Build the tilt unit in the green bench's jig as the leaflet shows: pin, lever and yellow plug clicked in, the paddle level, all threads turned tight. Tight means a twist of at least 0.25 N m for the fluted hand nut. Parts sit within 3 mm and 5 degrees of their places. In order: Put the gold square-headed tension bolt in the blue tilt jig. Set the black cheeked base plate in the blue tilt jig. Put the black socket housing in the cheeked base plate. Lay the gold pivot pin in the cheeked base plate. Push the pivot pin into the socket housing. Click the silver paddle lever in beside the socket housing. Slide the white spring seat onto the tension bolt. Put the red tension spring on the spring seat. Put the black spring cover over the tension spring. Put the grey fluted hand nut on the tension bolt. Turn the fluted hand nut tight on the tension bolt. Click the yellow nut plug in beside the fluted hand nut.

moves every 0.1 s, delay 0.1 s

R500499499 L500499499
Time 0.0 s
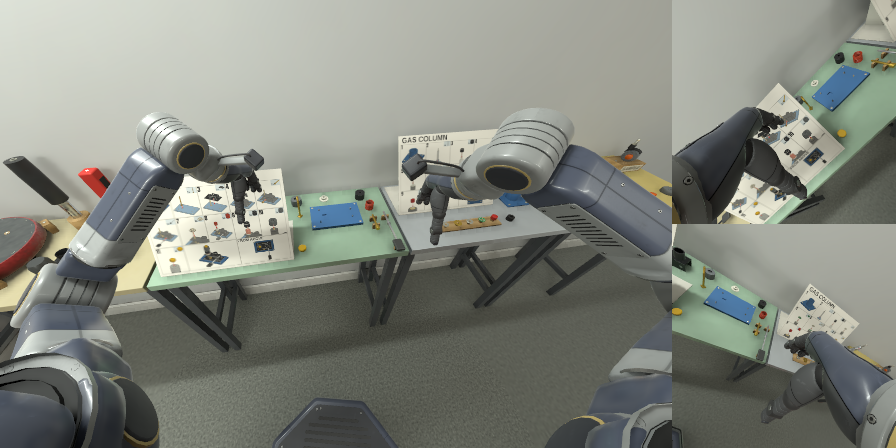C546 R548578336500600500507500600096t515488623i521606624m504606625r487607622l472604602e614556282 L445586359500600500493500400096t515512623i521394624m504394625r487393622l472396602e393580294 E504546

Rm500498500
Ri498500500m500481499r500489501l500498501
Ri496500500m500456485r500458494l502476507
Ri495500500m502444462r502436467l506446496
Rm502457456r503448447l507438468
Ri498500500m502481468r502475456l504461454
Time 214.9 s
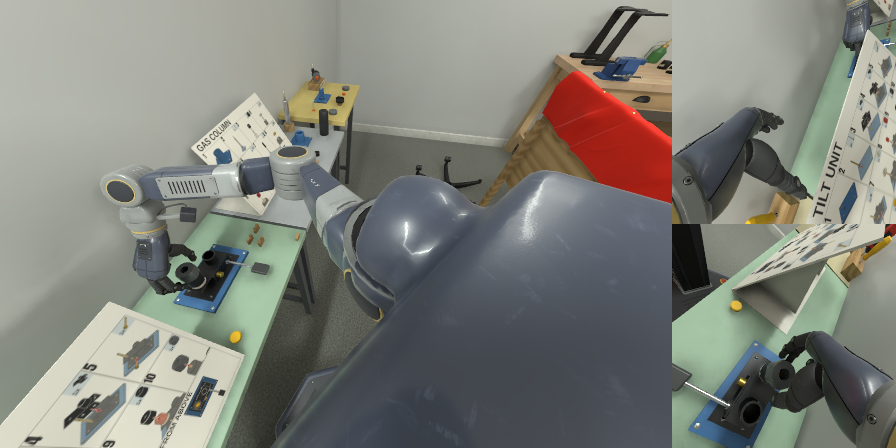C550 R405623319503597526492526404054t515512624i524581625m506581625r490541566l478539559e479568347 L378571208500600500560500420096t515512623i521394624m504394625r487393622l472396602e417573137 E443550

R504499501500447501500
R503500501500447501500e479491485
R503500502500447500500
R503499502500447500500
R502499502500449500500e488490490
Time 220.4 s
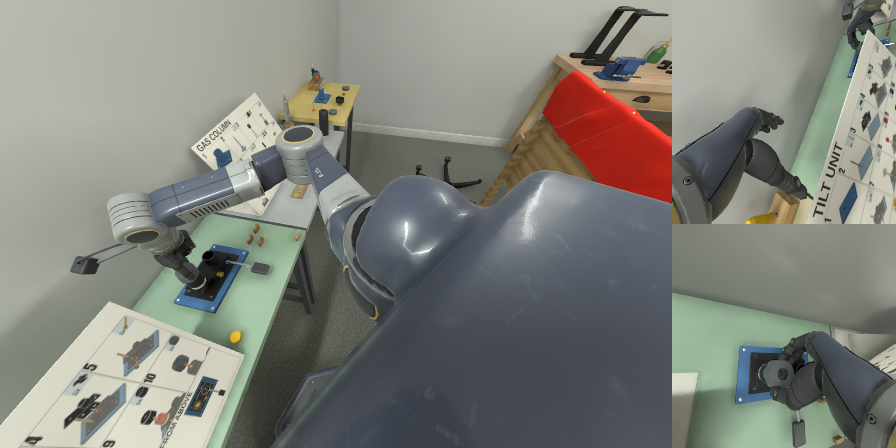C550 R405623320518597482433526569039t514520624i524574625m506573625r490542556l478541552e483561351 L378571208500600500560500420096t515512623i521394624m504394625r487393622l472396602e417574137 E443550

R502500500499524500500e489500494
R502500500500524499500t507538487i497478494r500501500l500501499
R502500500500524499500
R502500500500516500500
hold
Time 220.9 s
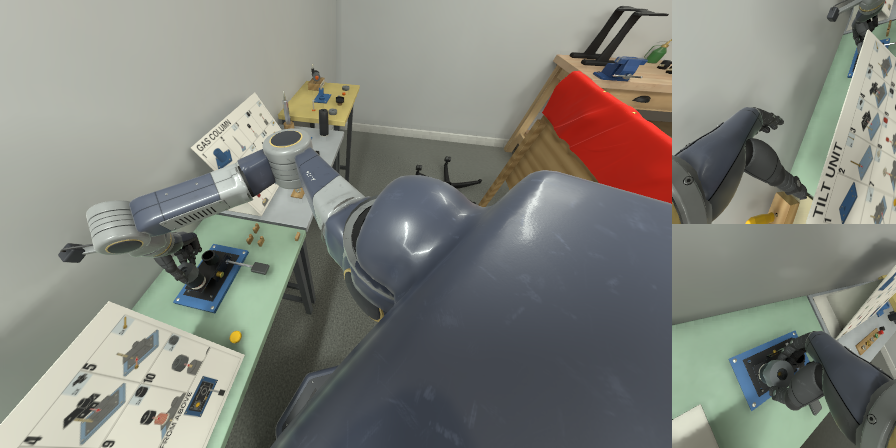C550 R405623320508597476469526592039t516520624i523574625m506573625r490543556l478542551e478561348 L378571208500600500560500420096t515512623i521394624m504394625r487393622l472396602e417573137 E443550

hold
R501501500499498500500t503533490i498481495m500484494
R501501500499496500500t501514497i499492499m500493498
R501501500500493500500t499500500i500501500m500501500
R500501500500487500500t500498500i500502500m500502500
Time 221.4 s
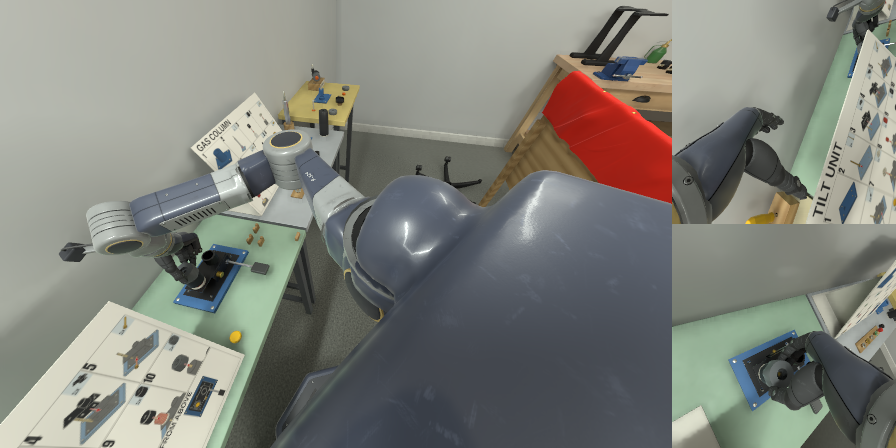C550 R405623320509597476467526591040t516519624i523574626m505573625r490543556l478542551e478561348 L378571208500600500560500420096t515512623i521394624m504394625r487393622l472396602e417573137 E443550

R499500499499471500500t500498500i500503500m500504500e510498506
R499500498499455500500t500497500i500504500m500505500
R500499498500448500500t499493500i500508500m500508500r500498503l500498503e519500510
R501499497500447500500t499495500i501505500m501507500r500497504l500499503
R501499497500448501500t499498500i501501500m501502500r500498506l500499503e514504506
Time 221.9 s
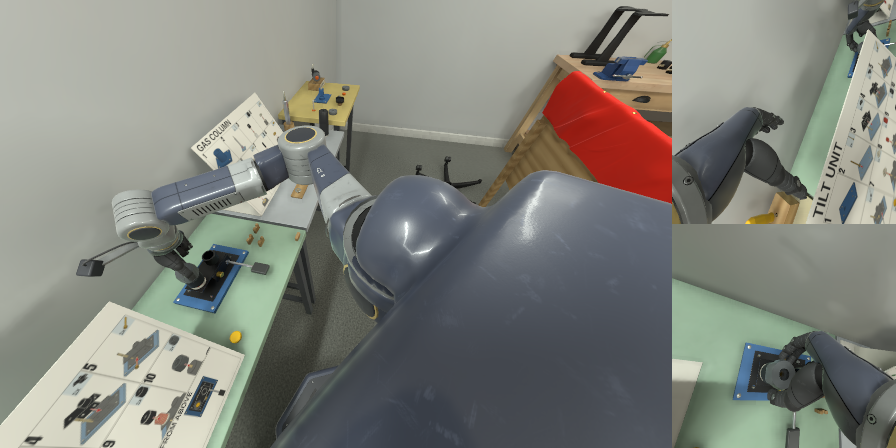C550 R405623319525596490411527538056t516511625i523582626m505582625r490541558l478541553e486561352 L378571208500600500560500420096t515512623i521394624m504394625r487393622l472396602e417573137 E443550

R501499498499449501500l501499505
R501499498500449500500r500500503
R502500498500449500500t500501500r500500502l501499504e498509498
R502499498500449501500r500500502l501499503
R503499499500448501500r500500502l500500501
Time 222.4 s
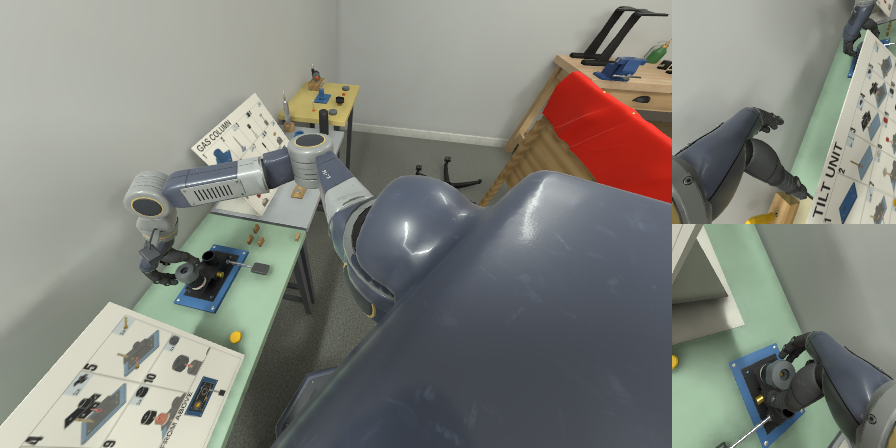C550 R405623319522596514419526448054t515512625i524581626m506581625r490540564l479539559e487566352 L378571208500600500560500420096t515512623i521394624m504394625r487393622l472396602e417574137 E443550

R503500499500447500500r500500502l500500501e482507490
R503500498500447500500
R503500499500447500500r500500501e477497487
R504500500500446500500
R504499501500446500500
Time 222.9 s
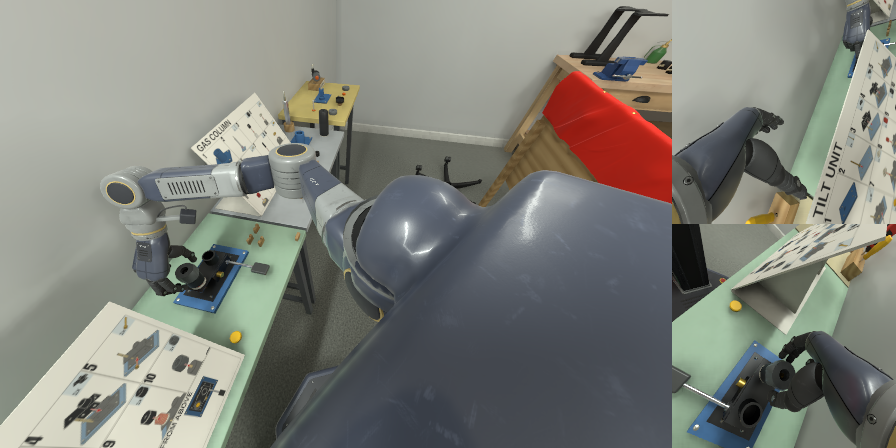C550 R405623319500597526502526403054t515512625i524581626m506581625r490540566l478539559e476567345 L378571208500600500560500420096t515512623i521394624m504394625r487393622l472396602e417573137 E443550

R504499501500447500500e477493484
R503499501500447500500e478490484
R503500502500447500500
R503500502500448500500e484493487
R502499502500449500500
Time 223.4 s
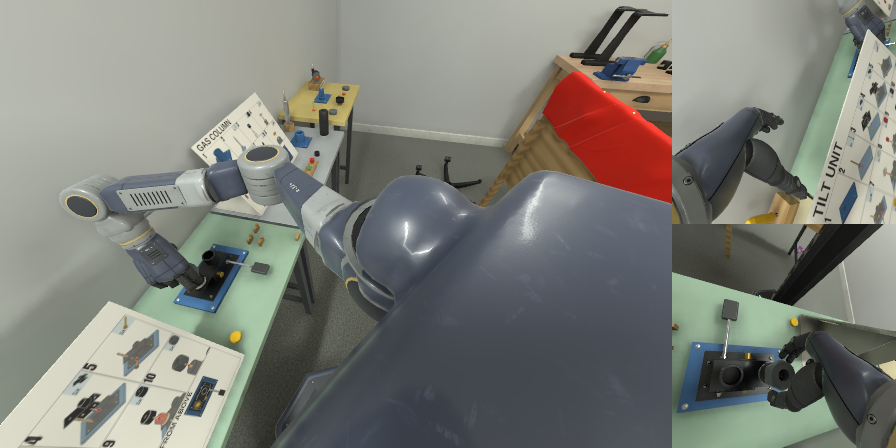C550 R406623319479597515578525443054t515512625i524581626m506581625r490540566l478539560e467564339 L378571208500600500560500420096t515512623i521394624m504394625r487393622l472396602e417573137 E443550

R502499502500465500500
R502500501500487500500
R501500500500498500500
hold
Rt500502500i500497500m500497500
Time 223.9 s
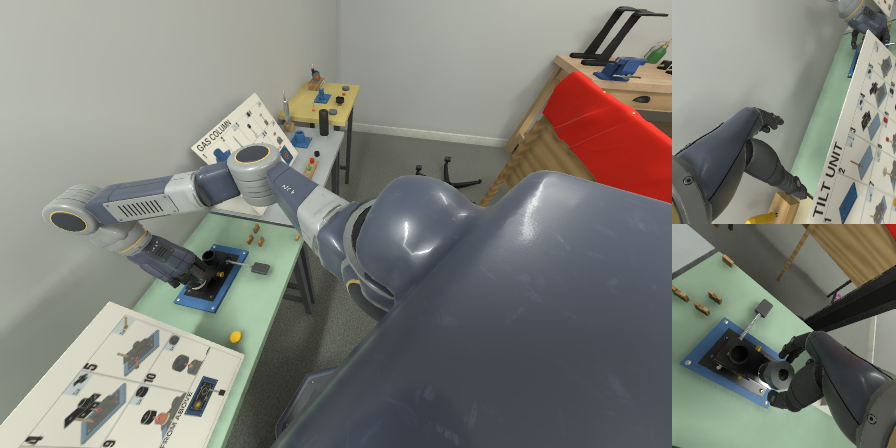C550 R406623319475597505594525479054t515512625i524581626m506581625r490540566l478539560e464562337 L378571208500600500560500420096t515512623i521394624m504394625r487393622l472396602e417573137 E443550

R502499500500502500500t500505500i500495500m500495500
R502499500500504500500i500495500m500495500e500497500
R501500501500507501500t499505500i500494500m500495500
R501500501500510501500t499499500i500494500m500495500
R501499499500515500500t500500499i500499500m500499500
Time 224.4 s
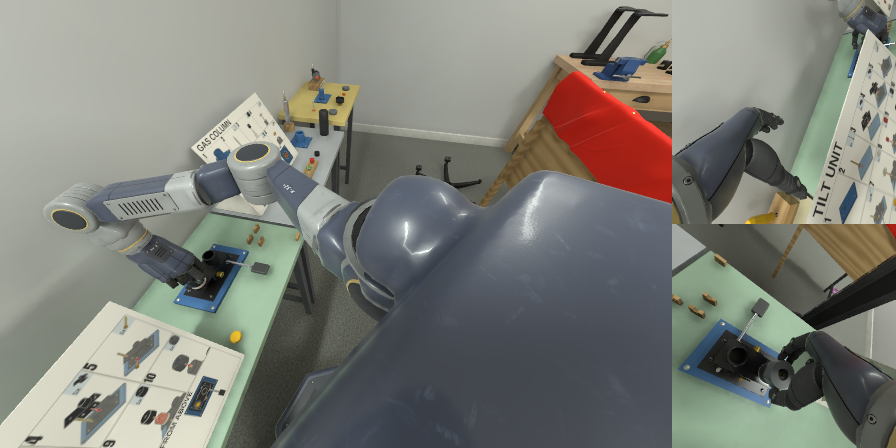C550 R406623319476597508592526470044t514516625i524575626m506575625r490540566l478539560e465562337 L378571208500600500560500420096t515512623i521394624m504394625r487393622l472396602e417573137 E443550

R501499499500521500500t502512498i499494499m500495499r500500499l500500499
R500500499500524500500t503527494i498488497m500488496r500500497l501500497
R500500499500524500500t504538488i498481494m499481493e504502503
R501500499500524501500i498481495r500500497
R501500500500524501500t504537488i498480495m499480493r500500497l501500498
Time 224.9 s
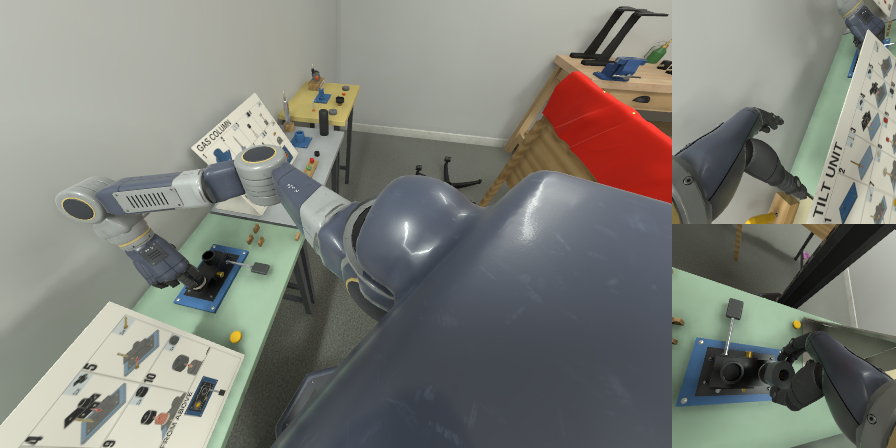C550 R406623319481597518570526434039t514519624i525572625m506574625r490540563l479539557e467564339 L378571208500600500560500420096t515512623i521394624m504394625r487393622l472396602e417574137 E443550

R501500500499523500500i497480495l500500498
R500500500499523500500t504531491i497483496m500483495r500500497l500500498
R500500499500524500500t504530492i497484496m500484495r500501497l500500498e508501506
R500500500500524500500t504528492i498485496m500485495l500501498
R500500500500524500500t505532490i498483495m500483494r500501497l500501498
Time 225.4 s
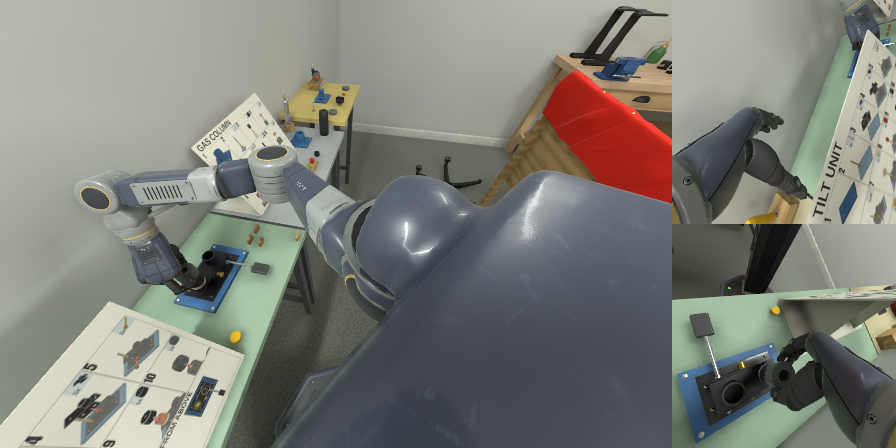C550 R405623319492597524534526410039t513519624i524572625m506574625r490541559l479540554e472566343 L378571208500600500560500420096t515512623i521394624m504394625r487393622l472396602e417574137 E443550

R500500500500524500500t505536489i497481495m500481494l500501498
R500500500500524501500t506537488m499480493r500501498
R500500501500524501500t505532491i497484496m499483494l500501498e510502507
R500500501499524500500t505530492r500501499
R500500501499524500500t505534490i497482495m500482494r499502499l500501499
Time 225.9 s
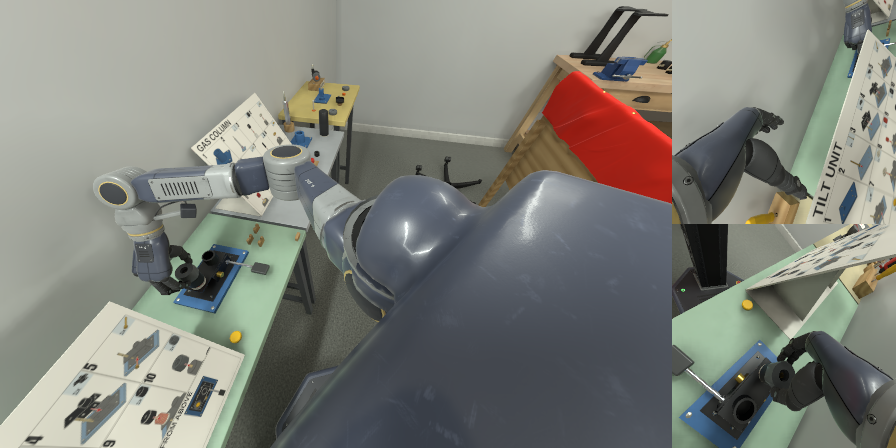C550 R405623319502597526494526404039t513519624i524572625m506574625r490542556l478541551e476567346 L378571208500600500560500420096t515512623i521394624m504394625r487393622l472396602e417574137 E443550

R500500501500524500500t506537487i497480494m500480493e512499507
R500500501500524500500
R500500501500524500500
R501500501500524501500
R501500502500524501500
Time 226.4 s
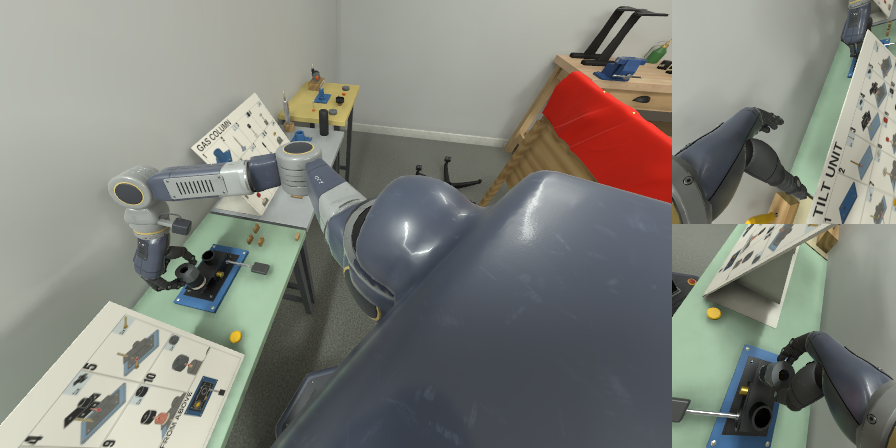C550 R405623319514596522452526416039t514519624i524572625m506574625r490543556l478542550e482567349 L378571208500600500560500420096t515512623i521394624m504394625r487393622l472396602e417573137 E443550

R501500502500524500500e509496505
R501500501500524500500
R501500502500524500500
R501500502500524500500
R501500502500524500500e505494503
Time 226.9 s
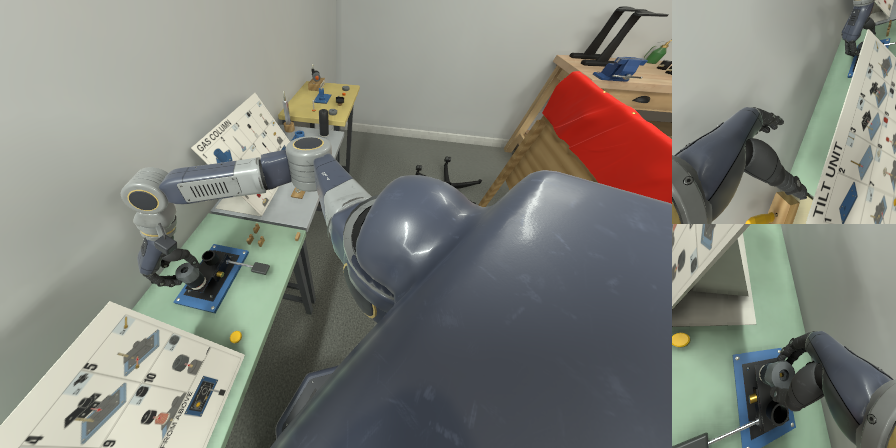C550 R405623319522597514420526446039t514519624i524572625m506574625r490543556l478542550e487566352 L378571208500600500560500420096t515512623i521394624m504394625r487393622l472396602e417573137 E443550

R501500502500519500500
R502500501500512500500
R502500501500509500500
R502500501500509500500
R502499500500500500500
